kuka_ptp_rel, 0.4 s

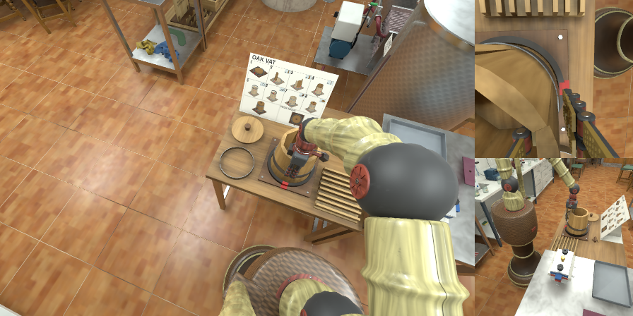R joints -27 -4 71 75 2 41 -76, 454 223 909, -7 -1 -100, -98 -20 7, 27. Torso joints 289. Base. Camera 29 227 1759, 37 23 -90, 53 -85 0

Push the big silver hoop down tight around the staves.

PTP_REL {A1 0.02, A2 -0.82, A3 -0.63, A4 0.49, A5 -0.05, A6 1.04, A7 0.04}
GRIP(30.1)
